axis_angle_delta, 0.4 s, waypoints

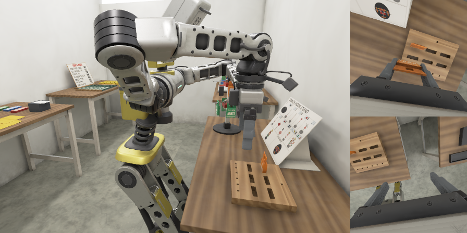R 348 -320 1069, 0 0 -100, 0 -100 0, 110. L 424 94 917, 26 1 -97, 6 -100 1, 59. Base. Camera 286 -832 1277, -22 93 -31, 97 22 -1

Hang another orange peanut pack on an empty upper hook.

right position: 0.0 0.0 0.1; rotation: -0.84 -0.54 -0.02 0.1
left position: -4.1 13.5 3.2; rotation: 0.18 0.07 0.98 2.6; gripper: 5.8
base: 0.0 0.0 0.0
